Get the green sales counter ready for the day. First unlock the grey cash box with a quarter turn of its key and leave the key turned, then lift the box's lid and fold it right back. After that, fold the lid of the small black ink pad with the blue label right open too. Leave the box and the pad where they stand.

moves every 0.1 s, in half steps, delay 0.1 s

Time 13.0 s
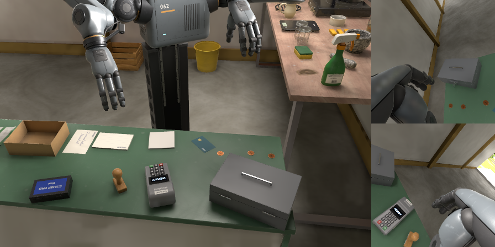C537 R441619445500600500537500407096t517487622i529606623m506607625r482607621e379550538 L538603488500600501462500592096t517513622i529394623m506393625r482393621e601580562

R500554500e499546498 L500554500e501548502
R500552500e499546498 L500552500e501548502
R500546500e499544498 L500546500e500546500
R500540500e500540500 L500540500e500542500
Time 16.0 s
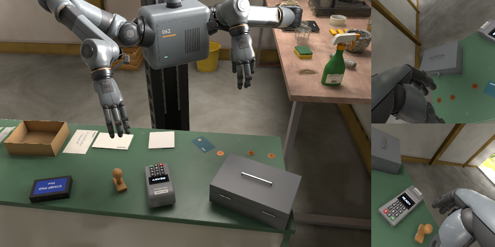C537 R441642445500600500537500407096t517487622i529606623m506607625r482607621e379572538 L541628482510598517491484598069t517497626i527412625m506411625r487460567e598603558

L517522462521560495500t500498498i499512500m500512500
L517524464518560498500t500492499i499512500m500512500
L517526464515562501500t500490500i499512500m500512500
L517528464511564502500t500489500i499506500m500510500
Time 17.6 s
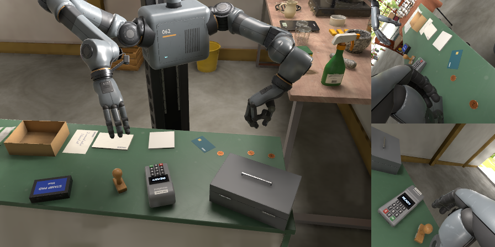C537 R441642445500600500537500407096t517487622i529606623m506607625r482607621e379572538 L556655452503596472599494489018t517470623i525435624m506436624r487460566e587623545

L516546473451542513500
L516548473448536510500
L518548473446532508500
L517548475444530505500
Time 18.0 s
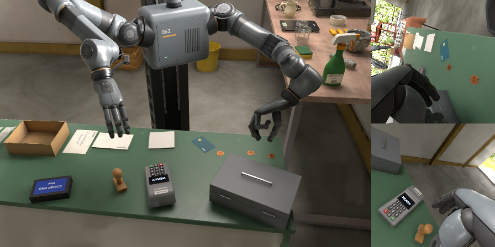C537 R441642445500600500537500407096t517487622i529606623m506607625r482607621e379572538 L559665445482580443592494462020t517472623i525435625m506435625r487460566e587632548

L516548478444526503500e500540519
L515542482449520501500
L512532487464512500500
L506518492478508499500
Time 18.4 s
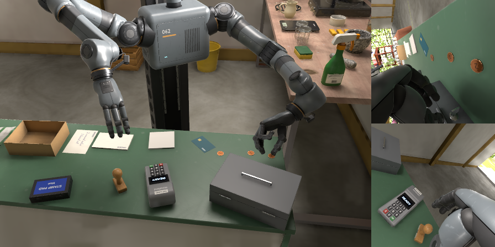C537 R441642445500600500537500407096t517487622i529606623m506607625r482607621e379572538 L562674439468553421585479452020t517472623i525435625m506435625r487460566e586640551

hold
hold
hold
hold
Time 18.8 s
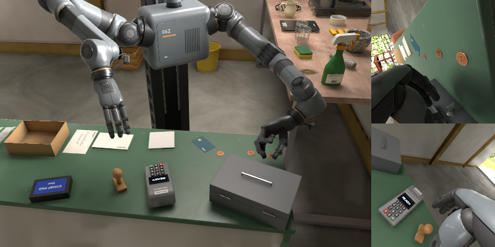C537 R441642445500600500537500407096t517487622i529606623m506607625r482607621e379572538 L562675439467548419584476451020t517472623i525435625m506435625r487460566e586640551

L497510497t500499500i500501500m500501500
L492520490t501494499i500504499m500503499r500500499
L486530484t500498500i500501500m500501500r500500501
L484534478t501493499i500504499m500503499r500500499
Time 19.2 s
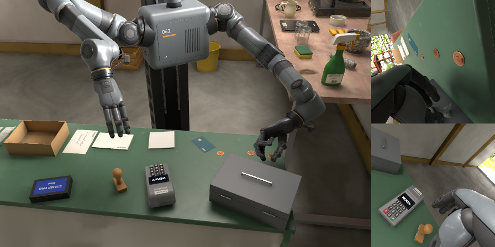C537 R441642445500600500537500407096t517487622i529606623m506607625r482607621e379572538 L560679437466549419584476451015t517468623i525437624m506437624r487460566e583641548

L483528476t500501500i500499500m500500501r500500501
L486518477t500496499i500503499m500503499r500500499
L490508482t499503501i500498501m500499501r500500501
L492502488m500499500
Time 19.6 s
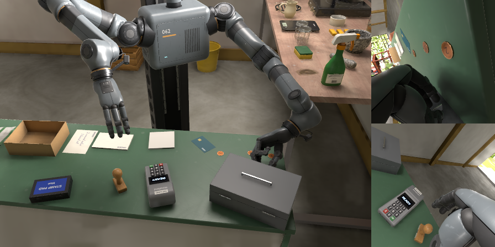C537 R441642445500600500537500407096t517487622i529606623m506607625r482607621e379572538 L558683432466548419584476451011t517466622i525438624m506438624r487460566e577639543

hold
hold
Lt500501500
hold
Lt500497500i500504500m500502500
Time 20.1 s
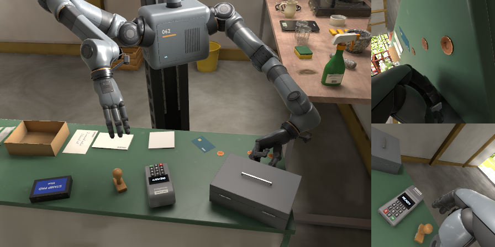C537 R441642445500600500537500407096t517487622i529606623m506607625r482607621e379572538 L557683431467548419584476451016t516469623i525436625m506436624r487460567e576639542

Lt500495500i499506500m500505500
Li499506500
Lt500495500i499507499m500505500
Lt500496500i499507499m500505500
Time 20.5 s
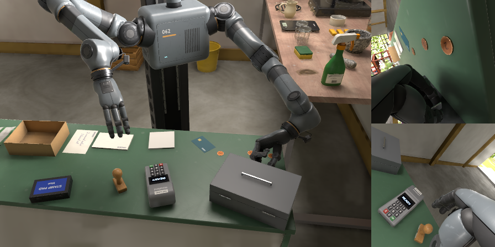C537 R441642445500600500537500407096t517487622i529606623m506607625r482607621e379572538 L557683431467548419584476451006t516465624i524443625m506441624r487460567e576639542

Lt500501500m500505500
Li500499500m500505500
L499500498498500501500t501497500i500501500m500500499
Lt502485496i499506498m500504498r500500498
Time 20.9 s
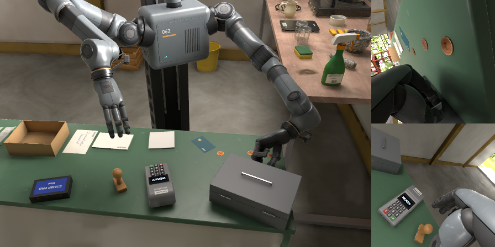C537 R441642445500600500537500407096t517487622i529606623m506607625r482607621e379572538 L557683431467548419584476451003t516466624i524445625m506447624r487460567e576639542

L500498500t503474490i499513495m500508495r500500497
L500498500499500498500t504469485i499517492m500512493
L498500501497502480500r500500497
L494498502493504460500i499518492m500509495r500500497
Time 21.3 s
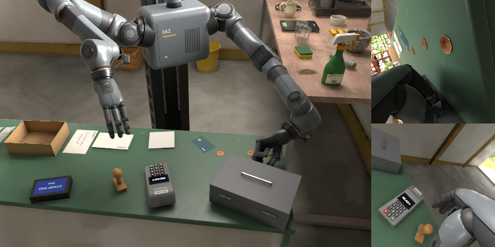C537 R441642445500600500537500407096t517487622i529606623m506607625r482607621e379572538 L557683431469549419582471451000t517461623i524445625m506450622r487460564e577639543

L492500503489506451500
L492500503489508451500r500500497e524492515
L494500502491510450500t503472487r500500497
L494502502491510450500
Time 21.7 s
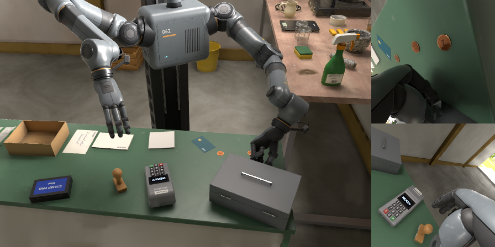C537 R442642445500600500537500407096t517487622i529606623m506607625r482607621e379572538 L557683431483552416563441450000t517461623i524445625m506450622r487460560e581638546

L494502502491512450500i498520491m500508496r500499497
L494502502491514450500
L497504503491516450500
L497504503492516452500
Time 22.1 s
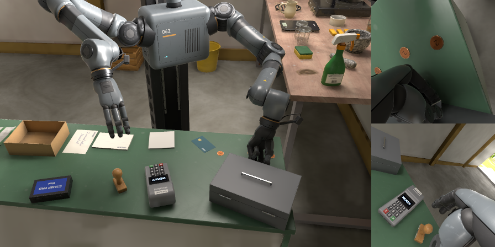C537 R441642445500600500537500407096t517487622i529606623m506607625r482607621e379572538 L557683431493550414532419450000t518461623i524445625m506451622r487459557e583636546

L497506503492516452500m500506497r500499499
L497506503494518451500
L499506503494520451500
L499506503494522453500
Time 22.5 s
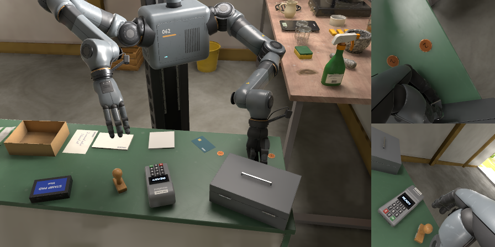C537 R441642445500600500537500407096t517487622i529606623m506607625r482607621e379572538 L556684431498546411496411454000t518460623i524444626m506451622r486458557e582634545

L501508502494524453500
L501508504492524454500t500473487i498522490r500499500
L503508503489524455500
L503508503488524460500
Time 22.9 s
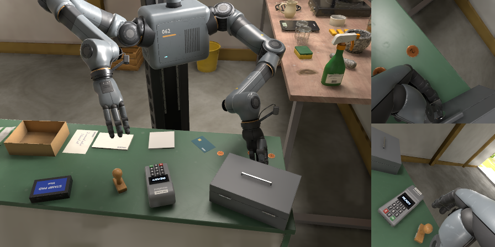C537 R441642445500600500537500407096t517487622i529606623m506607625r482607621e379572538 L556684432496541409460416464000t519460623i524444626m506451622r486457556e583633545

L503508503493516475500
L503506501
Lt498472487i498523489m500501500
hold
L500500500500500500500m500498502
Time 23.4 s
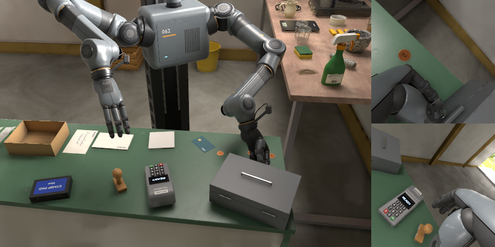C537 R441642445500600500537500407096t517487622i529606623m506607625r482607621e379572538 L556684432494538408449419470000t520460623i524444626m506455620r486457557e584633545

hold
Lt497473487m500499501
L502502499
L500500500500500500500
hold
